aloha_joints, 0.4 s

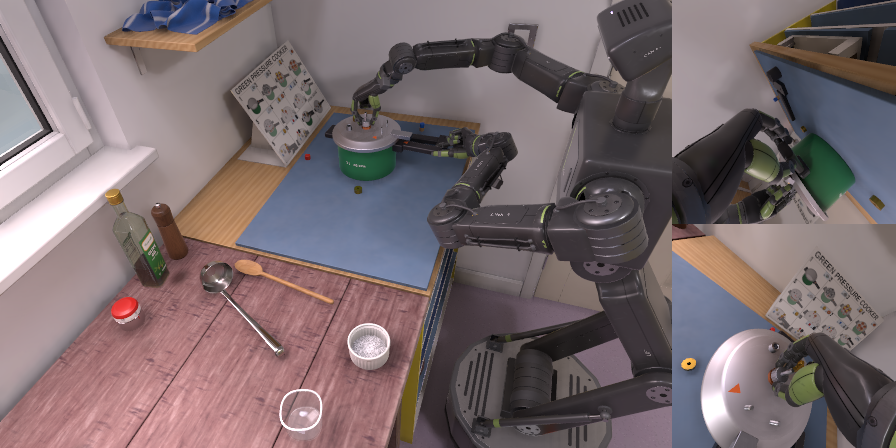R joints 97 43 -92 76 72 -63 37, 647 -271 176, 0 0 -100, 100 -1 0, 19, tips 14 30 124, 24 64 125, 6 64 125, -10 40 62, -21 40 56. L joints 62 -13 -90 95 1 -74 -19, 419 -254 115, 95 2 -30, 7 96 27, 23, tips 15 -27 124, 24 -64 125, 6 -67 125, -10 -43 56, -22 -42 51. Torso joints 445. Base. Camera 230 899 877, 32 -67 -67, -93 -37 -7
[1.086, -0.234, -1.577, 1.665, 0.010, -1.296, -0.325, 0.24, 0.015, -0.027, 0.124, 0.024, -0.064, 0.125, 0.006, -0.067, 0.125, -0.010, -0.043, 0.056, -0.022, -0.042, 0.051, 1.691, 0.758, -1.605, 1.328, 1.264, -1.106, 0.653, 0.20, 0.014, 0.030, 0.124, 0.024, 0.064, 0.125, 0.006, 0.064, 0.125, -0.010, 0.040, 0.062, -0.021, 0.040, 0.056, 0.445, 0.000, 0.000, 0.000]

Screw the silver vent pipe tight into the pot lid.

[1.087, -0.236, -1.575, 1.665, 0.010, -1.297, -0.326, 0.09, 0.015, -0.039, 0.121, 0.023, -0.061, 0.125, 0.006, -0.057, 0.122, -0.010, -0.043, 0.055, -0.022, -0.042, 0.050, 1.715, 0.515, -1.665, 1.173, 1.044, -1.582, 1.534, 0.05, 0.016, 0.042, 0.121, 0.023, 0.058, 0.123, 0.006, 0.057, 0.123, -0.010, 0.041, 0.058, -0.021, 0.040, 0.053, 0.445, 0.000, 0.000, 0.000]
